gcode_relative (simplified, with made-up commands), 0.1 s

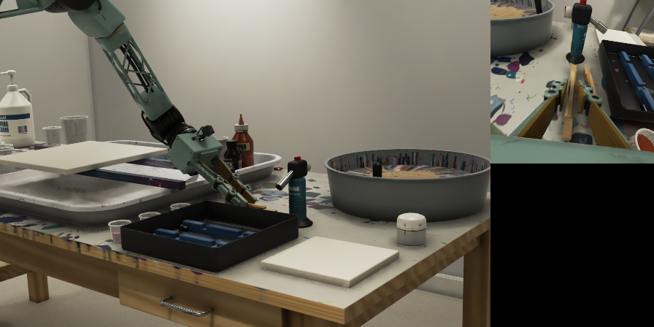R 974 -266 820, -1 -82 -57, -100 1 0, 24. Base. Camera -361 -1372 1236, 76 62 -18, 63 -78 -4

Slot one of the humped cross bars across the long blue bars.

G91 G1 X0.0 Y0.0 Z0.0 A0.0 B0.0 C0.0 S0.0
